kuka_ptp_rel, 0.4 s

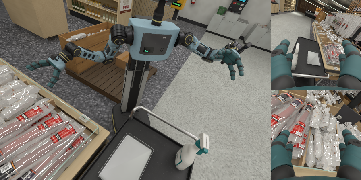R joints -31 7 73 134 31 -58 67, 235 -659 325, 55 -73 -41, -57 -69 45, 112, tips 19 -66 131, 19 66 131, -19 66 131, -19 -66 131. L joints 15 65 10 126 -70 42 -90, 484 192 555, 61 -79 -7, -72 -59 36, 112, tips 19 66 131, 19 -66 131, -19 -66 131, -19 66 131. Torso joints 776. Camera 855 -382 815, -67 28 -69, 24 96 16

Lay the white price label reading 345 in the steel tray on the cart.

R: PTP_REL {A1 -1.35, A2 -4.55, A3 4.63, A4 -2.83, A5 11.51, A6 -4.31, A7 5.29}
